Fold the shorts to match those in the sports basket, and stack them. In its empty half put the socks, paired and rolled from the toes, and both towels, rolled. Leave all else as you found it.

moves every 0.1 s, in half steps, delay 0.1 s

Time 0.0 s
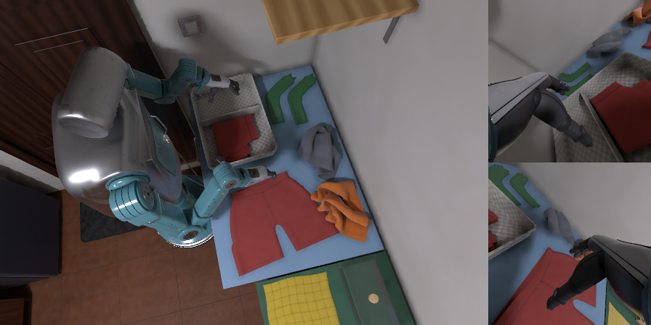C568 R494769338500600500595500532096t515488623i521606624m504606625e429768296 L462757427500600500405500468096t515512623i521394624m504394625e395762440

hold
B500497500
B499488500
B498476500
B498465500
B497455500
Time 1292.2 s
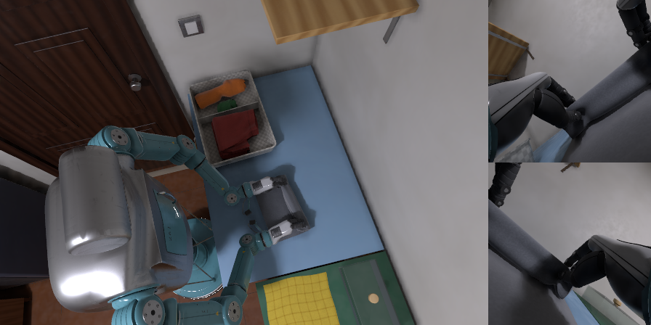C568 R536798301579555527552416517003t518534624i521554627m501550627e467754225 L520798344580555526448584482007t516471624i522448626m509450628e421754366

R493500496499502496500 L491504501503498497500
R485504493501502496500 L485506500503498497500
R480506491501502496500 L482508498504498495500
R480506489 L480508498
R480504489 L478506497500498500500
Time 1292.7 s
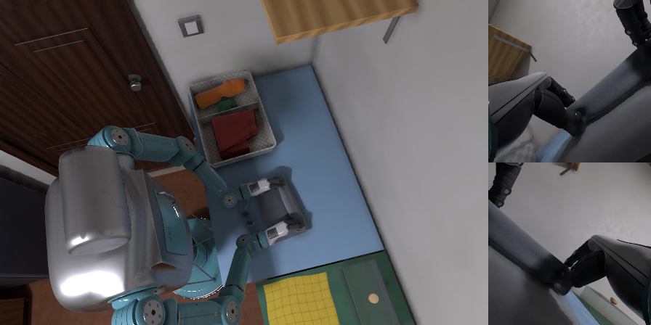C568 R532799301581552527549415517003t518534624i521554627m501550627e465755225 L517799343581552527451586484006t516471624i522448626m509450628e420755365

R480506491 L480506498499498504500
R478506491499500502500 L479508500
R480506491498500506500 L480508498501500504500
R480508489498502508500 L480508498500500506500
R480508489498502508500 L480508498498498508500
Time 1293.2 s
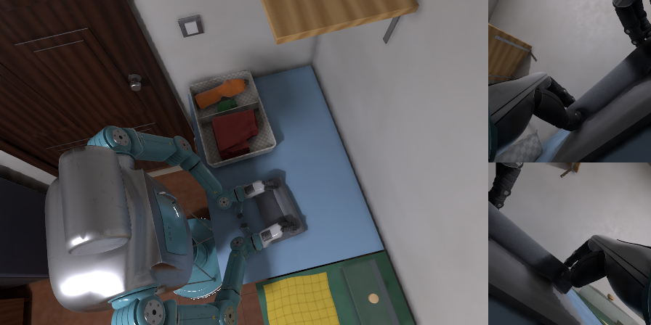C568 R526801298579555526552416518003t518534624i521554627m501550627e462757221 L511801341579555527448584483007t516471624i522448626m509450628e416757366

R482508492498500506500 L480508498498498508500e493498510
R485506493498500506500 L484508499498498506500
R490506493 L489506501501498504500
L493506502
hold
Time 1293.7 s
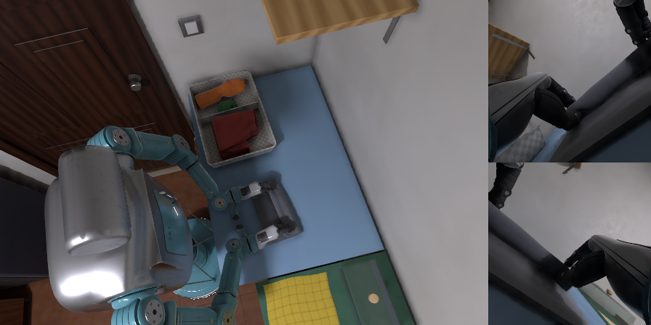C568 R522802297577558526555419519003t518534624i521554627m501550627e461757218 L507802339577558526445582482007t516471624i522448626m509450627e414757368

R501502498497502501500 L499504504499500502500
hold
hold
hold
R503500497t500525490i499481492m503490494 L501502504t501474491i497518492m496510494
R503498497t498513496i500493497m503499497 L501500504t500485496i499504498m496500497
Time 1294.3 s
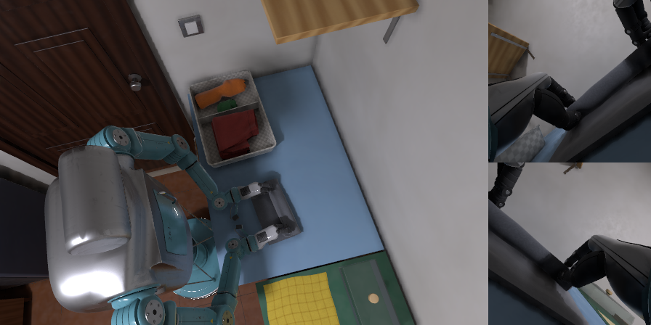C568 R522802297577559525555419519003t518534624i520554627m501550627e461757218 L507802339577558526445581482007t516471624i522449626m508450627e414757368

R503496499t497499499i501507499m502511499 L500498506t499497499i499491499m497488498
R503496499t497493500i501513500m503511498e509496499 L500498506t498502500i499486499m500486499
R503496499t496492500i500514499m502514498 L501498504i499486498m500486498
R501496498t497493500i500509498m502511499 L499496502i499490498m500490498
R496496499t498497500i500502499m500505500 L496496499t499502500i499495499m500496499
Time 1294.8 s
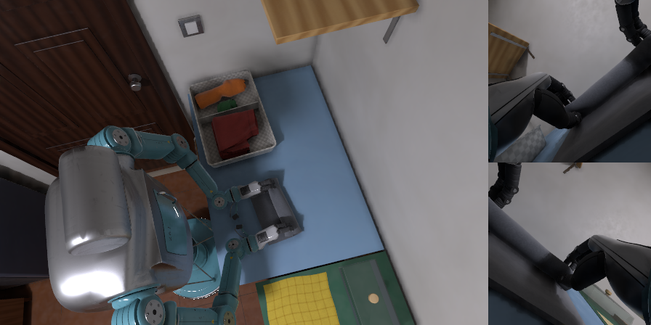C568 R522801297577559525556419519026t515527624i521569626m505567625e462756218 L507801340577558526444581482025t515473624i521432625m504433625e414757369

R490498497t499500500i500498500m500500501 L490498497t500501500i500501500m500501500
R489498496t501501500 L489498496t500497500i500497501m500499501
R489498496i500498500 L489498496t501491499i500501501m500501500
R489498496t501501500 L490498497t501485497i500505499m500502499
R490498499 L490498497t501484495i500508498m500504498
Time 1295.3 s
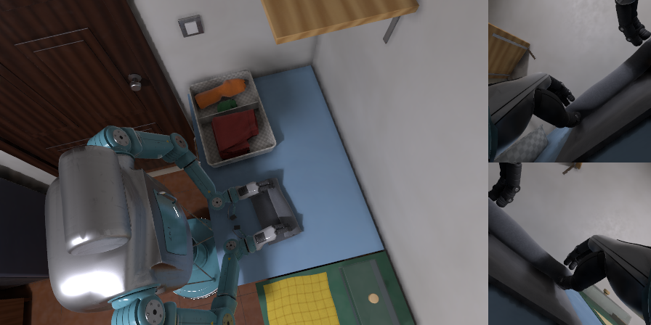C568 R520801296577559525556419519025t515527624i521567625m504567626e461756216 L505801339577559526444581482023t515469624i521430625m504432625e412757370

R494498500 Lt501490497m500503499
Lt500497500i500502500m500501500
Lt500501501i500500501
Lt500502501
Lm500501500
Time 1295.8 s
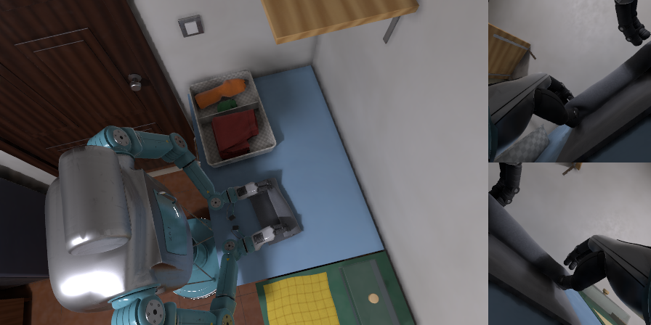C568 R519800296577559525556419519024t515527624i521566625m504567626e461757216 L504801339577559526444581482014t515462623i521433625m504434624e411757370

R498498499499500502500t500496500i500504500m500504500 L498496499499500502500t500502501i500500499
R496488499500500506500t500490500i500510500m500509500 L495488496498498508500t500508501i500496500m500496501
R494476498498500514500t500488500i500512500m500512500 L493478496495498515500t500517502i500490501m500490501
R492468498495498523500 L494468494491500522500t500520501i500488501m500487501
R494466500491498527500t500495500 L495464496490500526500
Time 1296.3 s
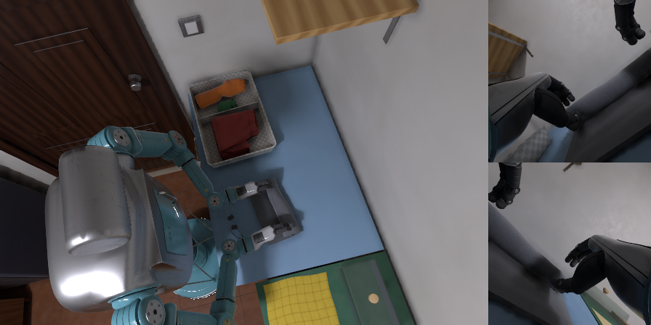C568 R517797295573565524561424520044t515518624i521577625m504577626e461756213 L503798338572565525438576479032t515474625i521427626m504428625e410757372

R499468502491500529500 L499468497491500529500
R508474502490500530500 L506474502490502530500e514482523
R511480504490500530500 L511478504490502530500e522478522
R515484505490500530500 L513482504490500532500
R517486505490500532500e536476507 L515486505490500532500
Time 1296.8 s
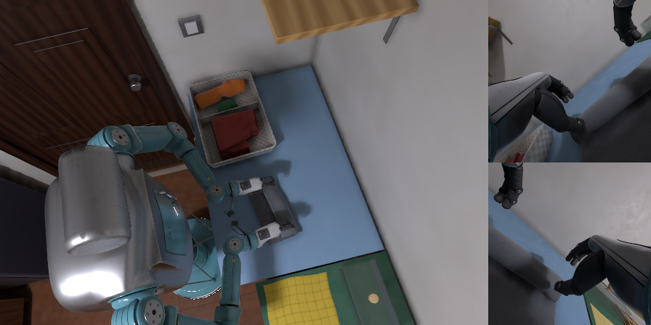C568 R518791296552583518579445526050t515515624i521579625m504579626e466752208 L503791338552584518421555473050t515485625i521421626m504420626e412752379

R517488505490500532500e539474510 L515490505490500530500
R517492505490500530500 L515494505490500530500
R517496507490500530500 L515496505490500532500
R517496505490500532500 L515496505490500532500
R519498506490500532500 L515498505490500530500
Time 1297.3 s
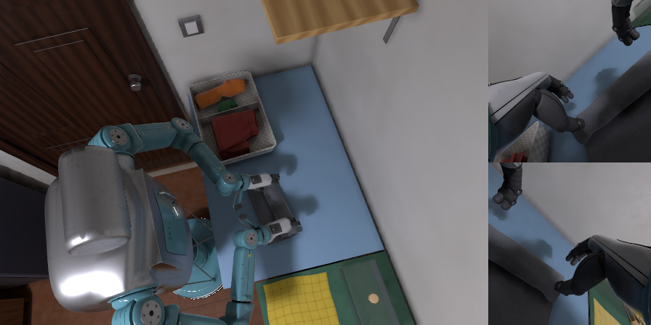C568 R521789297527596509591472530050t515515624i521579625m504580626e474746211 L506789339526596509409527469050t515485625i521420626m504420626e419748380

R519500506490500532500 L518498504490500530500
R519500506490500530500 L517500505490500532500
R519500506490500530500 L517500505488500532500
R518502508490500530500 L517502505488500530500e538474491
R521502507490500530500 L517502505490500530500
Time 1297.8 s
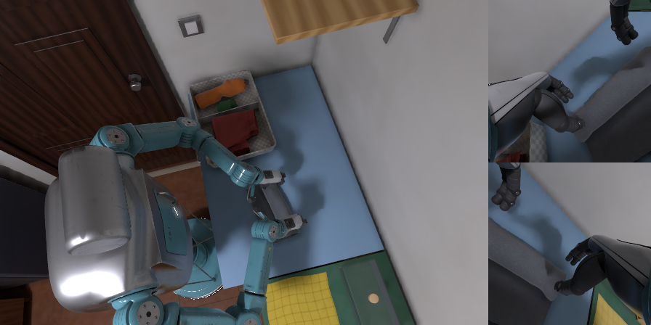C568 R525790298498600499595502532050t515515624i521579625m504580626e481741219 L509790340498600499405498468050t515485625i521420626m504420626e428743379

R521502507491500529500 L517504505491500529500
R517502505494500525500 L514504502493500523500
R511502504495500517500 L508502502495500517500
R506502502498500508500
hold
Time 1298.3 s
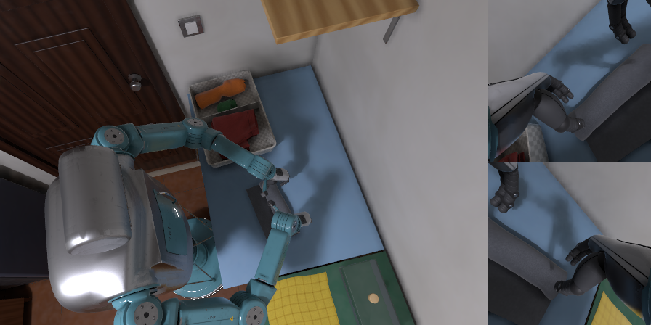C568 R529790299477597493592524531050t515515624i521579625m504580626e486736229 L512790341477597493408475469050t515485625i521420626m504420626e437737375

L500500500
hold
hold
R497504501499500502500 L499506502499500502500
R497510503498500508500 L496512501498500508500
R496520505496500513500 L494520500496500513500
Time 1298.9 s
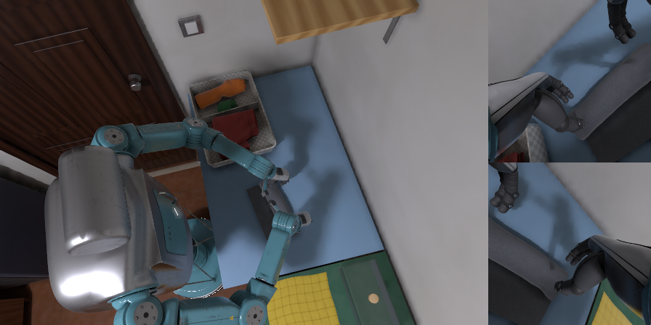C568 R528791299476597492592525531050t515515624i521579625m504580626e486736229 L511791341476597492408474469050t515485625i521420626m504420626e437737375

R496526505495500517500 L495526503495500515500
R497530503493500515500 L497530503496500513500
R499532502495500509500e502496521 L499532502497500510500
R499532502499500504500 L499532502498500506500
R500532500 L500532500
